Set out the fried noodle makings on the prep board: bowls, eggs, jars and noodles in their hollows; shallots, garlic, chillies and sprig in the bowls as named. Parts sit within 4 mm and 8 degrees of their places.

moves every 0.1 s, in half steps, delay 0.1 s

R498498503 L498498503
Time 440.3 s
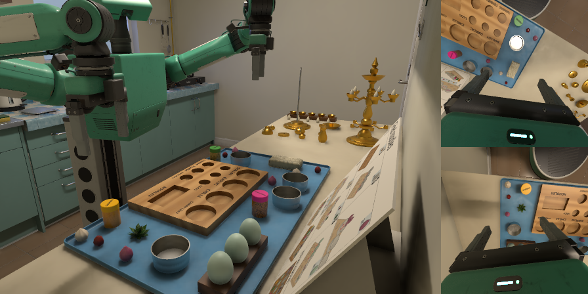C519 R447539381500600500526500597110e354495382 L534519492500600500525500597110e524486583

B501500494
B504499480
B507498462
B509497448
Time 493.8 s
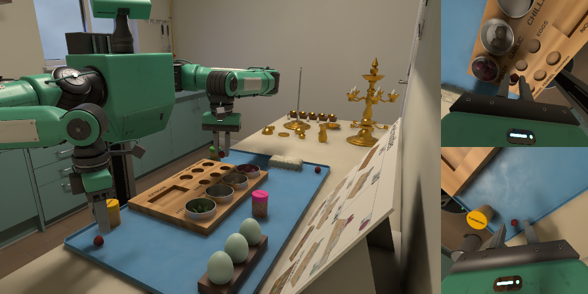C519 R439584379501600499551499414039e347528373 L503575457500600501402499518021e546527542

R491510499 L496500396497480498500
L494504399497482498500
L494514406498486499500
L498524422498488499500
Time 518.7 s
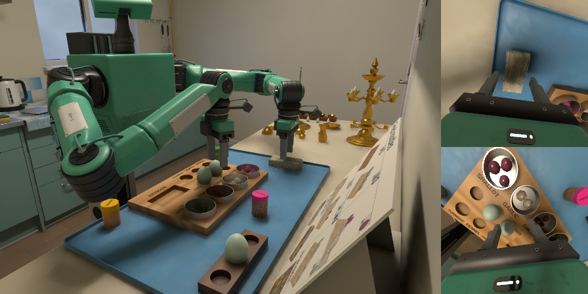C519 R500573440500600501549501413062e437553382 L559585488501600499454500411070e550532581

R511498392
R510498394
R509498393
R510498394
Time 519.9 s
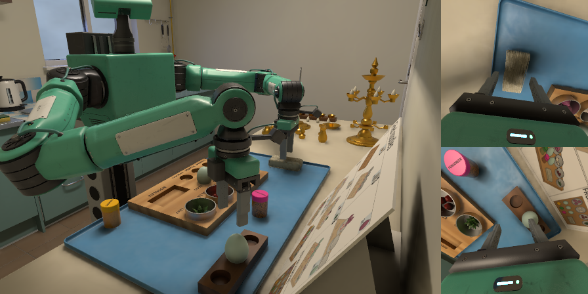C519 R508574370500600501549501413062e418543371 L559585488501600499454500411070e550532581

R503504472
hold
hold
hold
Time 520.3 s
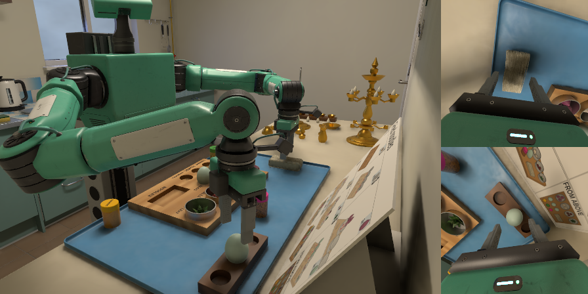C519 R509575361500600501549501413062e419542371 L559585487501600499454500411070e550532581

hold
hold
R499506502
R500526503
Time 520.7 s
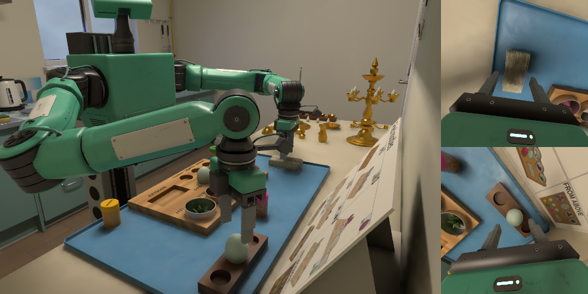C519 R509575362500600501549500413062e419542371 L559585488501600499454500411070e550532581

R500544503498500499500
R500550503
R499544502
R499530502
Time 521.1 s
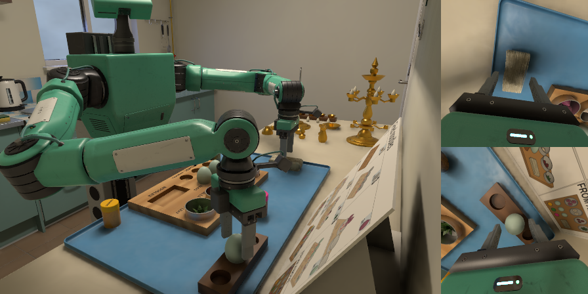C519 R510585362501600500549500413062e418545371 L559585488501600499454500411070e550532581

R499516502
R499506502
R499500502500500500480
hold
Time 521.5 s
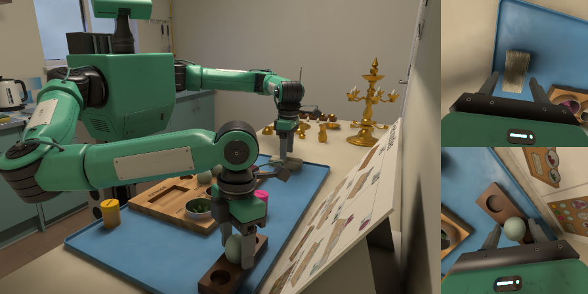C519 R510589362501600500549500413062e418547372 L559585488501600499454500411070e550532581

hold
hold
R499492502
R499480502500500500497
R498460506
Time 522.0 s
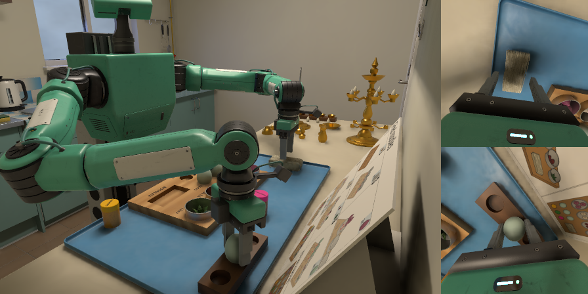C519 R510588361501600500549500413044e418547372 L559585487501600499454500411070e550532581

R498428513
R498412530
R498426558500498500500
R496452584499496502500
